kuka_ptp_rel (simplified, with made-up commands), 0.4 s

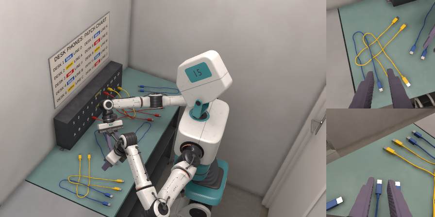R joints 73 -7 -58 48 98 -95 -78, 443 150 64, -45 51 -73, 75 66 0, 28. L joints 110 84 -76 124 99 -96 30, 399 348 206, 40 -8 -91, -21 -98 -1, 28. Torso joints 305. Camera -20 1265 1472, 16 -73 -66, -94 -31 12

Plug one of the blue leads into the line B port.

R: PTP_REL {A1 -1.80, A2 -1.05, A3 -0.81, A4 -1.87, A5 -1.18, A6 0.89, A7 -2.87}
